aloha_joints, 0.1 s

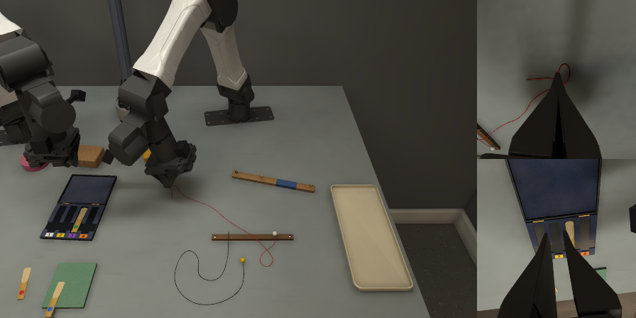R joints 36 10 97 67 94 43, 303 -102 102, 13 0 -99, 12 99 2, 14. L joints 40 20 104 63 105 111, 320 88 18, 8 27 -96, -94 33 1, 0. Camera 932 160 656, -72 11 -68, 16 99 0
[0.698, 0.349, 1.808, 1.096, 1.834, 1.946, 0.00, 0.630, 0.179, 1.691, 1.166, 1.646, 0.747, 0.19]

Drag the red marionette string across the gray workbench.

[0.698, 0.349, 1.808, 1.096, 1.834, 1.946, 0.19, 0.630, 0.179, 1.691, 1.166, 1.646, 0.747, 0.19]
